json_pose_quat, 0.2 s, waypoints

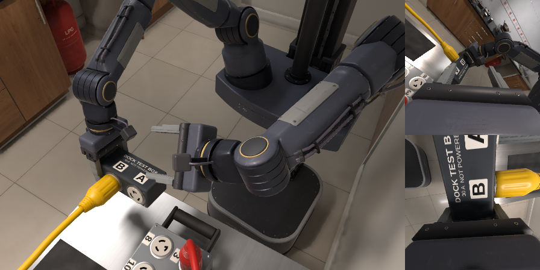R 635 -189 132, 18 13 -97, 98 7 19, 75. L 629 -22 317, 10 -89 -45, -70 -39 60, 76. Camera 883 276 821, -52 -39 -76, -60 80 0
{"right": {"position": [0.635, -0.189, 0.132], "rotation": [0.023, 0.672, 0.732, 0.110], "gripper": 0.075}, "left": {"position": [0.629, -0.022, 0.317], "rotation": [0.466, 0.797, -0.300, 0.240], "gripper": 0.076}}

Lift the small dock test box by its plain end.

{"right": {"position": [0.623, -0.175, 0.150], "rotation": [0.060, 0.675, 0.712, 0.182], "gripper": 0.065}}
